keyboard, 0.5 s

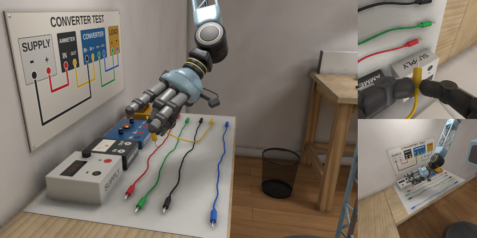R -60 278 669, -53 70 -48, -15 -63 -76, 5, tips 0 -15 159, 30 95 177, 0 13 161, -30 108 170. Camera 408, 0 35 94, 100 0 0

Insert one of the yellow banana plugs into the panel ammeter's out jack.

> a34 r8 w53 i11 q19 j18 x5
